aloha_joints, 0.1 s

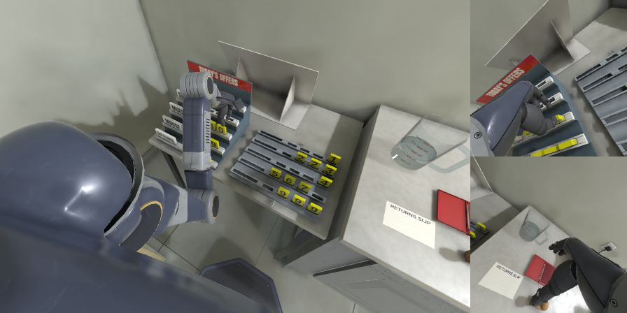R joints 60 69 -48 99 56 -97 17, 516 -338 1119, 0 0 -100, 100 0 0, 96, tips 15 -12 123, 21 106 124, 4 106 125, -13 107 122, -28 104 102. L joints 7 28 19 102 3 -94 -20, 508 338 957, -1 1 -100, -99 -11 1, 9, tips 15 -29 124, 15 -63 125, 7 -44 66, -10 -42 59, -21 -39 54. Torso joints 621. Base. Head 32 56. Camera 94 38 1470, 48 30 -83, 53 -85 0
[0.121, 0.484, 0.337, 1.781, 0.044, -1.636, -0.346, 0.10, 0.015, -0.029, 0.124, 0.015, -0.063, 0.125, 0.007, -0.044, 0.066, -0.010, -0.042, 0.059, -0.021, -0.039, 0.054, 1.040, 1.205, -0.839, 1.719, 0.976, -1.694, 0.295, 1.00, 0.015, -0.012, 0.123, 0.021, 0.106, 0.124, 0.004, 0.106, 0.125, -0.013, 0.107, 0.122, -0.028, 0.104, 0.102, 0.621, 0.000, 0.000, 0.000, 0.561, 0.970]

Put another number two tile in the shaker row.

[0.004, 0.478, 0.298, 1.798, -0.019, -1.626, -0.216, 0.10, 0.015, -0.029, 0.124, 0.015, -0.065, 0.125, 0.007, -0.044, 0.070, -0.010, -0.040, 0.064, -0.022, -0.039, 0.057, 1.041, 1.205, -0.839, 1.719, 0.976, -1.694, 0.295, 1.00, 0.015, -0.012, 0.123, 0.021, 0.106, 0.124, 0.004, 0.106, 0.125, -0.013, 0.107, 0.122, -0.028, 0.104, 0.102, 0.621, 0.000, 0.000, 0.000, 0.559, 0.970]
